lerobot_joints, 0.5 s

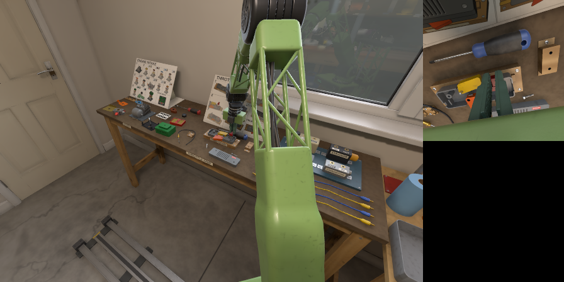R joints 8 37 104 0 39 36, 830 -115 44, 0 0 -100, -70 -71 0, 9. Torso joints 578. Head -12 38. Camera 24 177 652, 77 -16 -61, -21 -98 0
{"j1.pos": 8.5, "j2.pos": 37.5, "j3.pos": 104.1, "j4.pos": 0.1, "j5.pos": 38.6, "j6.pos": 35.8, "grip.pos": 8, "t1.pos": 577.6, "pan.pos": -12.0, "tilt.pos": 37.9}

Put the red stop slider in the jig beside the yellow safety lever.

{"j1.pos": 8.4, "j2.pos": 37.5, "j3.pos": 104.5, "j4.pos": 0.0, "j5.pos": 38.1, "j6.pos": 36.4, "grip.pos": 5, "t1.pos": 577.5, "pan.pos": -12.1, "tilt.pos": 37.9}
